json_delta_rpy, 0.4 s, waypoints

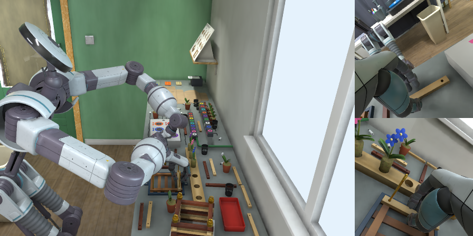R 700 -2 40, 3 2 -100, 100 -6 3, 10, tips 21 41 153, 33 71 155, 9 72 154. L 586 250 32, 0 0 -100, 100 3 0, 26, tips 22 -35 153, 34 -81 155, 9 -81 154. Base. Camera 594 -1276 976, 6 90 -42, 100 -5 3

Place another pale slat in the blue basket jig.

{"right": {"position": {"x": -0.2, "y": 0.1, "z": -0.7}, "grip": 0.00, "thumb": {"thumb_x": 4.4, "thumb_y": 24.7, "thumb_z": -8.8}, "index": {"index_x": -2.5, "index_y": -14.5, "index_z": -5.7}, "middle": {"middle_x": -0.7, "middle_y": -10.6, "middle_z": -4.7}}, "left": {"position": {"x": 0.3, "y": 0.5, "z": -13.4}, "thumb": {"thumb_x": 0.0, "thumb_y": -0.1, "thumb_z": 0.0}, "index": {"index_x": 0.0, "index_y": -0.5, "index_z": 0.1}, "middle": {"middle_x": 0.0, "middle_y": -0.2, "middle_z": 0.1}}, "base": {"forward": 0.0, "left": 0.1, "turn_left": 0.0}}
